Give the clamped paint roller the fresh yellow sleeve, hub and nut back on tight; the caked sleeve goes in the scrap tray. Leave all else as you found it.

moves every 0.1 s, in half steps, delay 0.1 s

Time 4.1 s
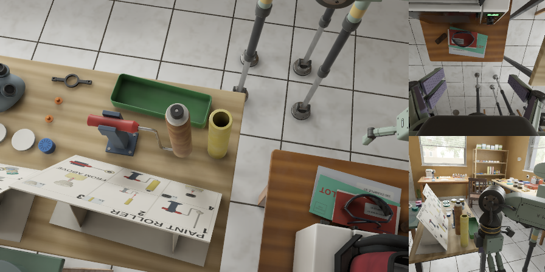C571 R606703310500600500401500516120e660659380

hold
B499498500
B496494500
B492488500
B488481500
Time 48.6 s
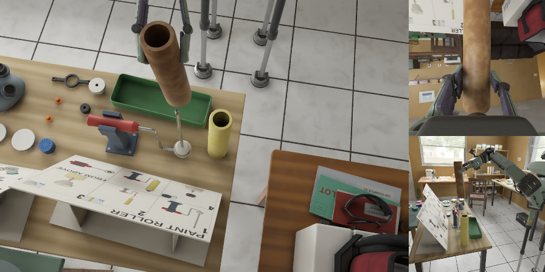C571 R483636329500546411599488493051e565645390

R473548535517524478500
R474556533520524477500
R475560532520524477500
R476560530520524477500
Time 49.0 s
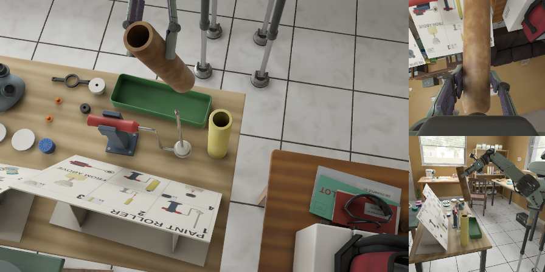C571 R477648336493558419593474473051e565647388

R479560529520524477500
R479560529518526476500
R480562527518526476500
R480564527520524477500
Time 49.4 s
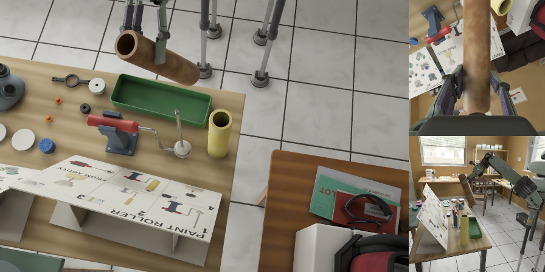C571 R472661342491570429580463453051e563650386

R481562526520524477500e480520482
R482562527520524477500e479522481
R482560527520524477500
R482560527518524476500e481502493
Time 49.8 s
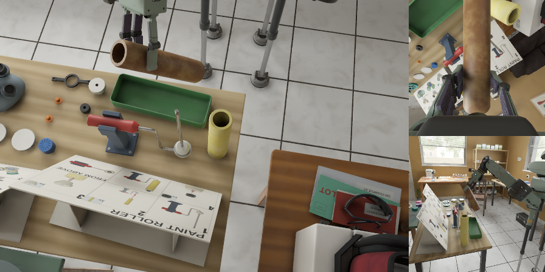C571 R468674348492581442564459435051e559654382

R483562525518524476500e481502493
R483562525520524477500
R483564522520524477500
R483562522518524476500
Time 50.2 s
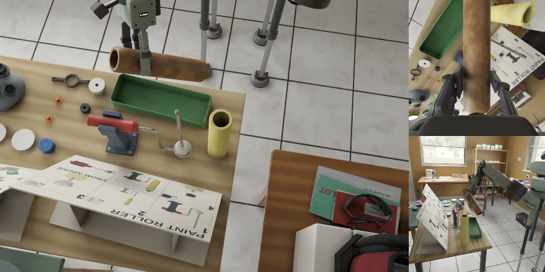C571 R465688353498589455544460419051e554655380

R484562523518524476500
R486562524519524479500
R487564523519524479500
R485564522520524477500
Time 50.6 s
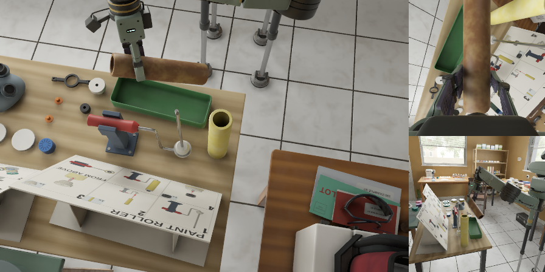C571 R462701358506594467522467408051e547660377

R486564520518524476500
R488564521518524476500e459516490
R489566519518524476500e458502497
R488564516518526476500e456508496
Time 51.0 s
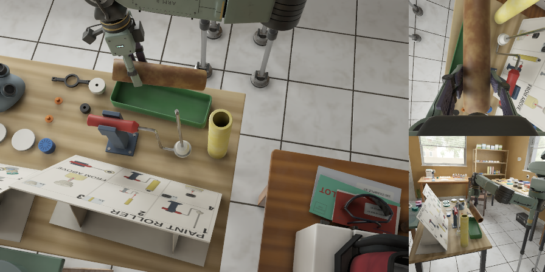C571 R459715362518596479500478402051e538663375

R489562515518524476500e455514495
R492566514519524479500e453506498
R494564510516522479500e459508499
R498560508515520481500
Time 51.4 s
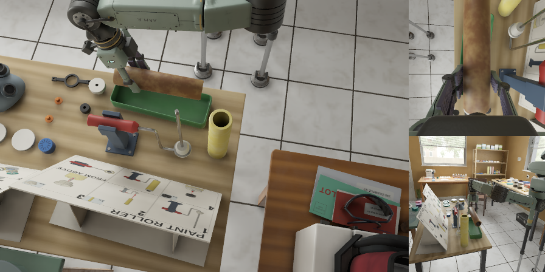C571 R457729365531594487480493402051e528665374

R500548504510514487500
R499530502506506494500
R499514502
hold
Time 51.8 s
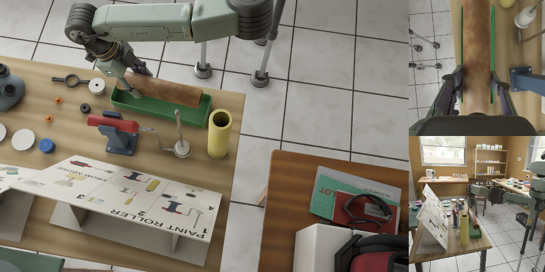C571 R457737365536593490474500403051e524669373

R500500500498502499500
hold
hold
R500514500e496492502
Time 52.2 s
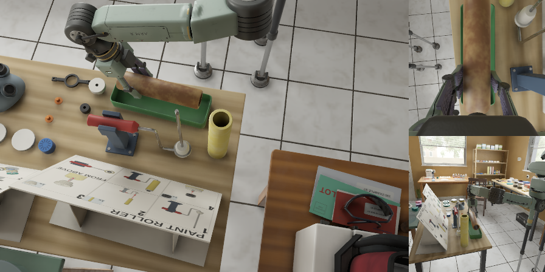C571 R457737365536593489473500404051e524669373

R499530497e493484505
R499546497e493500500
R499554497e493518496
R500552500e494526494
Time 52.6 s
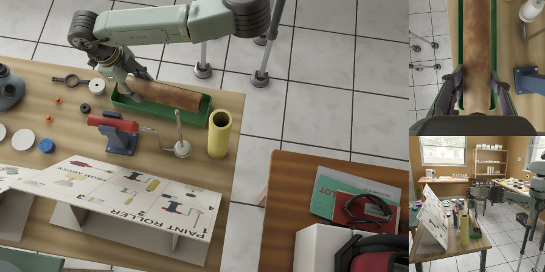C571 R457746365536593490473500404051e523670373

R500536500
R500522500
R500512500
hold
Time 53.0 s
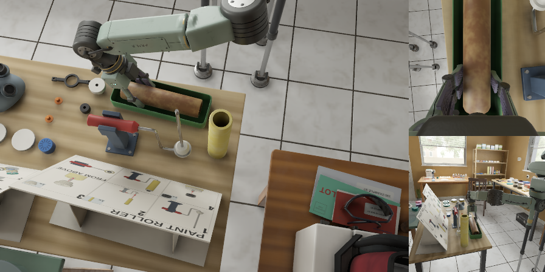C571 R457751365536593490473500404051e522673373

hold
R500500500
hold
R500500500500500500510
R500500500500500500505
hold
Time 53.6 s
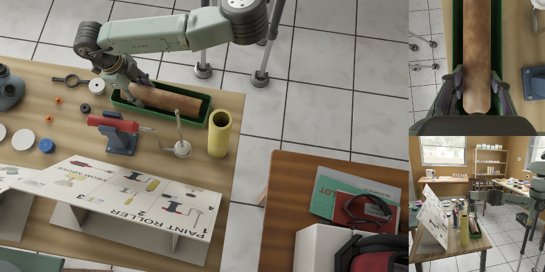C571 R457751365536593489473500404057e522673373

hold
hold
R500490500
R500476500
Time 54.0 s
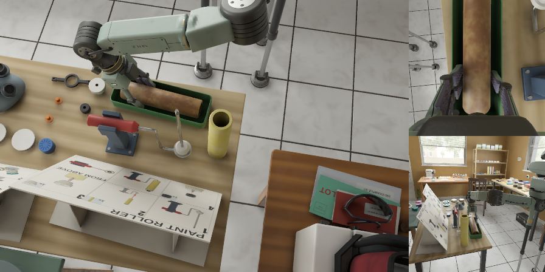C571 R457751365536593489473500404057e522673373

R500450500
R503428499501502498519
R509412496499508497500
R520406489496516495500
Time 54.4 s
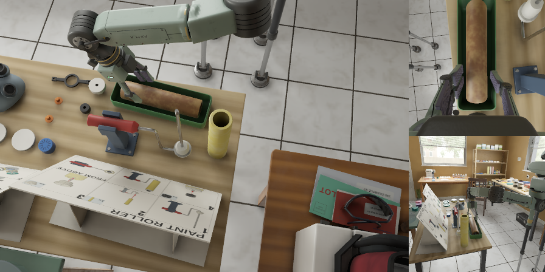C571 R457737365536592488470500404062e524665374

R541410477493524492500
R557420468493530489500
R569430461491534488500
R575436458491534488500
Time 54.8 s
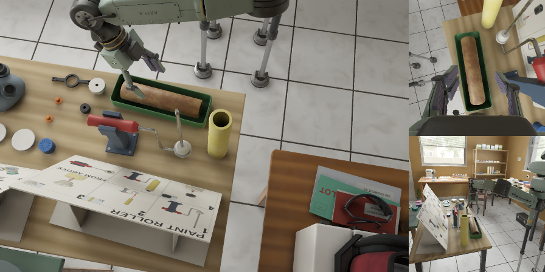C571 R469719358538589475451497413076e535653378

R576440456491532488500
R575440453491534488500e580480521
R575440453491534488500e583498516
R575442453491532488500e583492525
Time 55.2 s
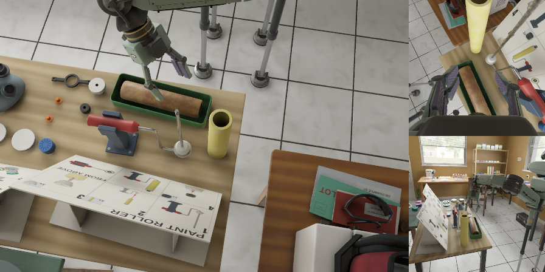C571 R485706349537584460430497429076e552649383

R575442451490532490500e583482536
R573446450492532491500e582500531
R569458448493532489500e579522523
R564472449493528489500e570524522
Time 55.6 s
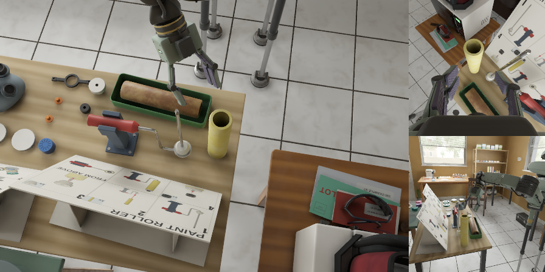C571 R501695338532578446415498448076e570649389

R543490462494518494500
R525500477496510495500
R510504490
hold
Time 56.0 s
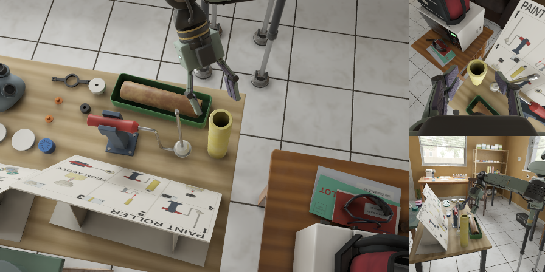C571 R507694333529575441410500456076e576651392

R500502500
hold
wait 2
R501514494
R503530488
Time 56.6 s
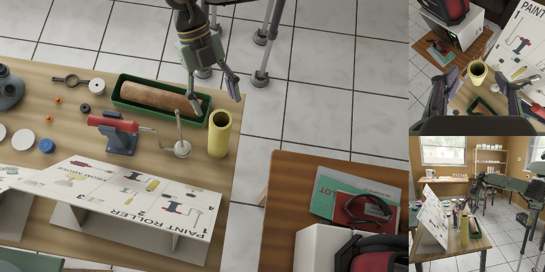C571 R507694333529575441410500456076e576651392

R508550479
R509562475
R511560476
R508550482
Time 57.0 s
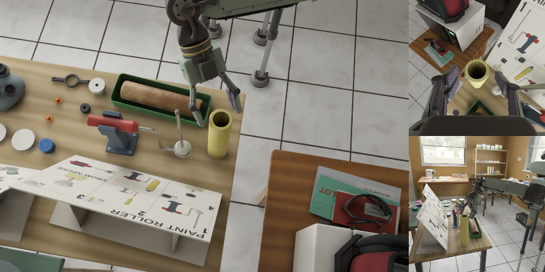C571 R509705328529575441410501456076e577657390

R506530490
R504520493
hold
hold
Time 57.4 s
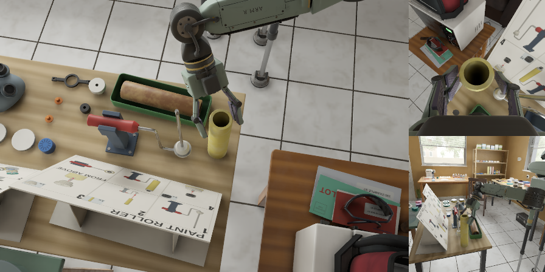C571 R510712326529575441410501456076e578659389

hold
R500500500500500500464
hold
hold
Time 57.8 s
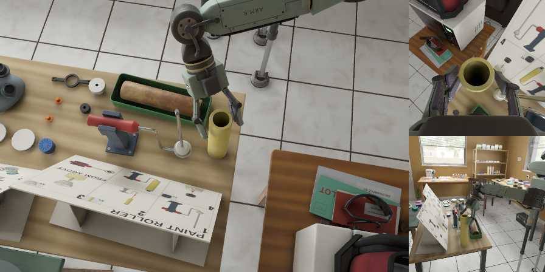C571 R510712326529575441410500456068e578659389

hold
hold
hold
hold
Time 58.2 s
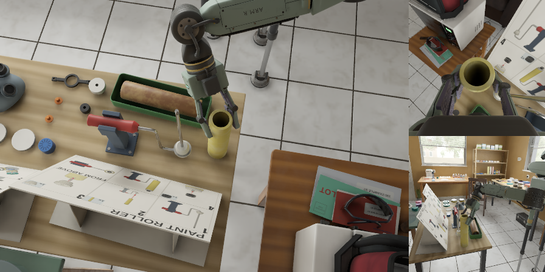C571 R510712326529575441410500456053e578659389

hold
hold
hold
R500490500
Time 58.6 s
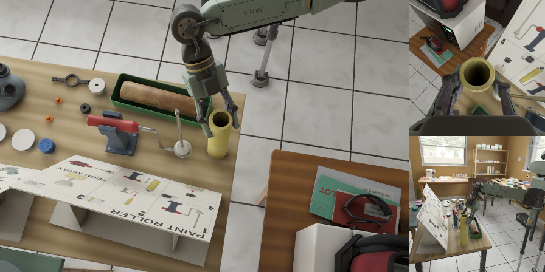C571 R510712326529575441410500456052e578659389

R500474500
R500448500e502484508
R500424500e500476512
R499404502500502500500
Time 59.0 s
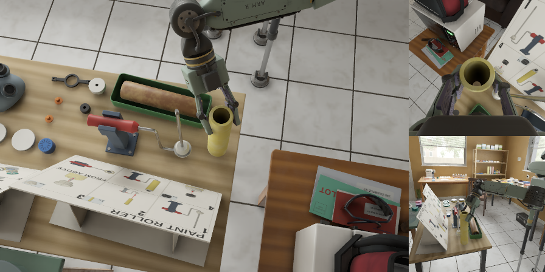C571 R510702326529576441410500456052e578655391

R496394502
R493394505500508500500e493464517
R487392506500514500500e495490501
R484396507498518499500e494496499
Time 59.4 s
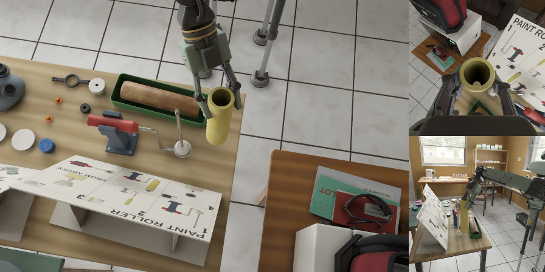C571 R508679327525576440408500461052e577649393

R480396507498520499500
R474394506498522499500
R469394505498524499500
R466396503500524500500
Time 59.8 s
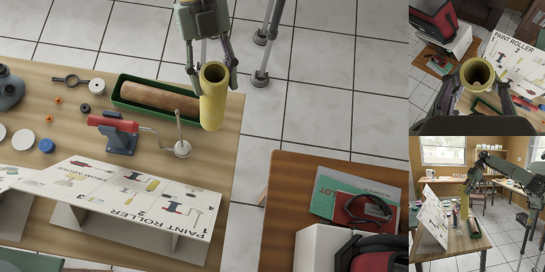C571 R503657328516576436403500477052e573643395

R463398500499522502500
R455402495497522501500e454474496
R450410490497522501500e443486483
R447434483498520499500e440496477
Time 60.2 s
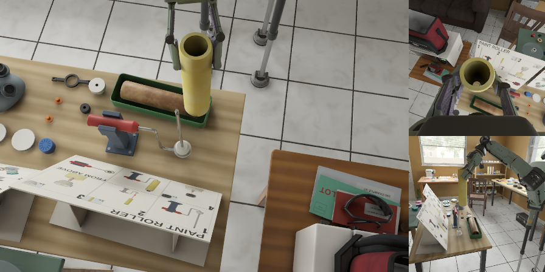C571 R494636327504576435400500493052e563637394

R452462479498514499500e446500478
R464490482498508499500e468506484
R481508489
R494510494
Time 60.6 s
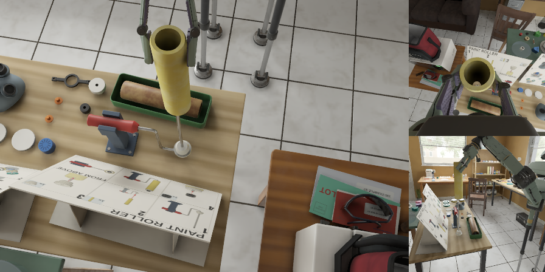C571 R486632324501575434400501500052e555638391

R498504499499500502500
hold
hold
R500516500
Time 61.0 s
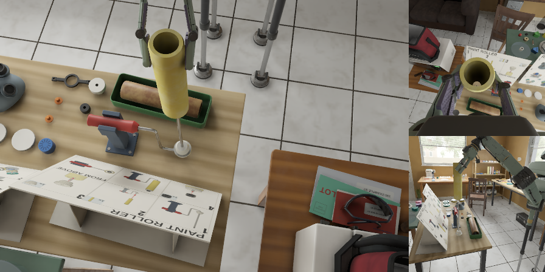C571 R486633324500575434400500500052e555638391

R500538500
R503568499
R503590499
R500602500
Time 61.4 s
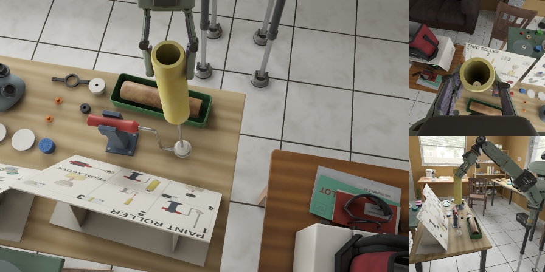C571 R486645324500575434400500500052e561644389

R500610500502500501500e534558480
R500608500e530558480
R500608500e528556484
R499606502
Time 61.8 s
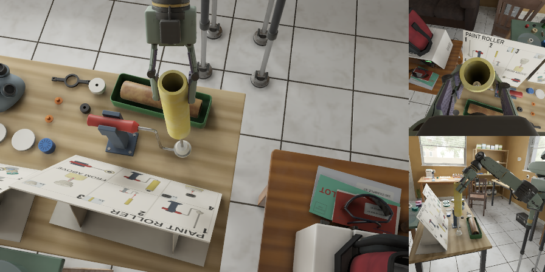C571 R486669324500575434400499500052e568656385

R502606501
R500604500
R499594502
R501576503e511540493
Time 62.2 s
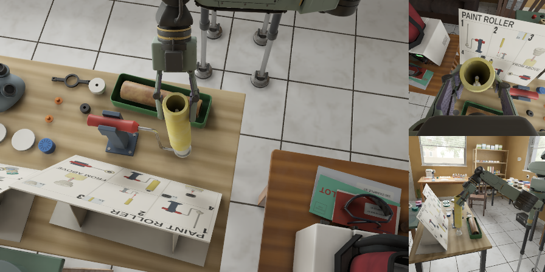C571 R486690324500575434400500500052e572665383

R502558501e508536493
R500540500
R500526500
R499516502
